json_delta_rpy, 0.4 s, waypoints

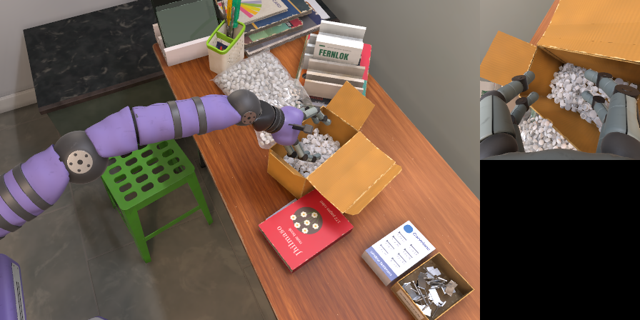R 122 -873 122, -13 -74 -66, -62 58 -53, 71, tips 18 -44 146, 18 44 147, -18 43 147, -18 -43 147. Camera -348 -472 917, 51 -21 -83, -40 -92 -1

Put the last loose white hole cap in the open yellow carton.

{"arm": {"position": {"x": 6.8, "y": 24.4, "z": 87.7}, "rotation": {"roll": 0.4, "pitch": 3.3, "yaw": 3.0}, "thumb": {"thumb_x": 0.0, "thumb_y": 0.2, "thumb_z": 0.6}, "index": {"index_x": 0.0, "index_y": 0.1, "index_z": 0.4}, "middle": {"middle_x": 0.0, "middle_y": 1.0, "middle_z": -0.1}, "ring": {"ring_x": 0.0, "ring_y": -1.1, "ring_z": -0.3}}}
